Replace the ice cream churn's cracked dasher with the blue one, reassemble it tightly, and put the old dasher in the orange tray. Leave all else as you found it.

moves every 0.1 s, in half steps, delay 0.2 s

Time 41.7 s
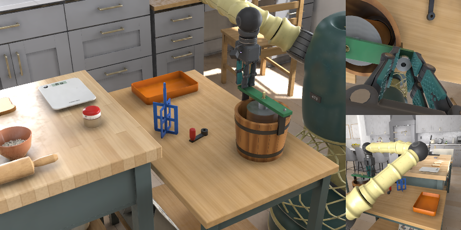C530 R561691642499600500431499573024e526639756

R502498496499392497500
R502498496499390497500e475550488
R504498497499390497500
R504498497499392497500
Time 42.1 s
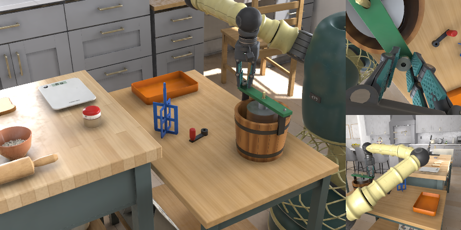C530 R561691642499600500400499509024e521648754

R504498497499392497500e478548485
R504498497499390497500
R502498496499390497500
R504498497499390497500e485544481
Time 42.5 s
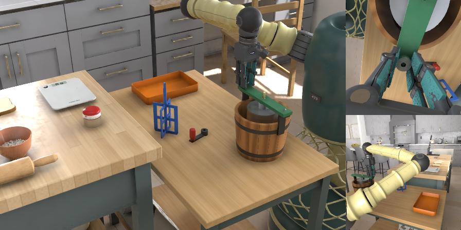C530 R561691642499600500432499426024e517658751

R504498497501392498500
R504498497501392498500e487544478
R504498497501390498500
R502498496501390498500e488542479
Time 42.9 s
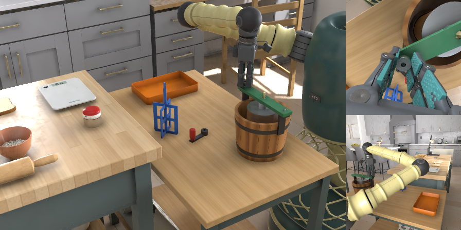C530 R561691642499600500507500400024e514667747

R502498496501390498500
R501498498501390498500e489546477
R501498498501392498500
R501498498500392500500
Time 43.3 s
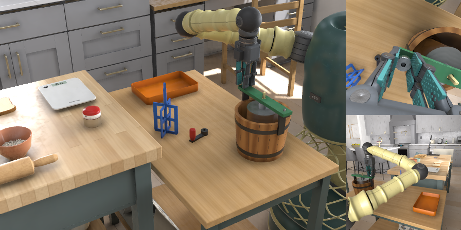C530 R561691642500600500578500438024e511676743

R501498498498392499500e494542477
R501498498499394497500
R501498498500400500514
R501498498500436500513
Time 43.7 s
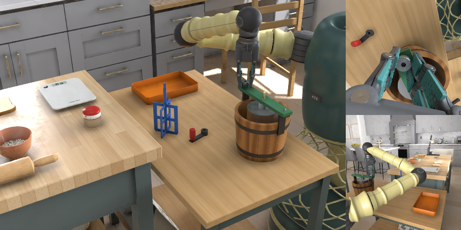C530 R561691642500600500600500504024e510684738

R501498498499476497500
hold
R500500500500500500500
hold
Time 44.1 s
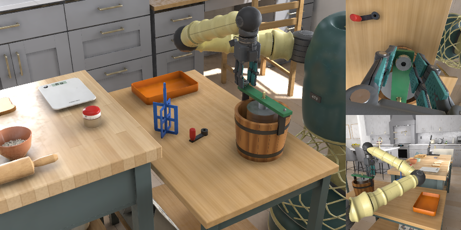C530 R561691641500600500594500533037e510687737

hold
R502498501500544500500e502488505
R503498499500588500500
R501500498500604500500
R500500500502606501500e505462521
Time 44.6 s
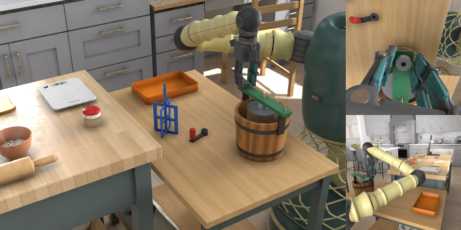C530 R561691641500600500600500500037e510684738

R500498500500606500500
R500498500500608500500e508462520
R502498501500608500500
R500500500500608500500e510462521
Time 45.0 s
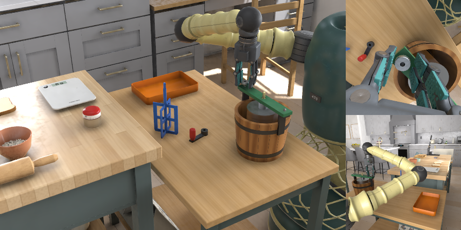C530 R561690641500600500569500428037e512675743

R500500500500608500500
R500498500500606500500e511462519
R500498500500606500500
R500500500500608500500e513460518
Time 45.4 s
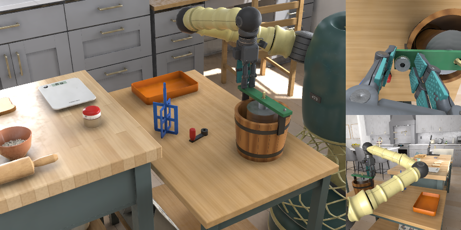C530 R561691641500600500494500400037e514666747

R502498501499608502500
R503498499499608502500e515460514
R501498498500608500500
R500500500500608500500
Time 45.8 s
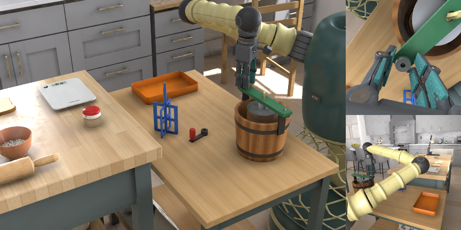C530 R561690642500600500423500437037e517657751

R500500500500606500500e518460513
R502498501500608500500
R500500500500608500500e520462510
R500498500502608501500
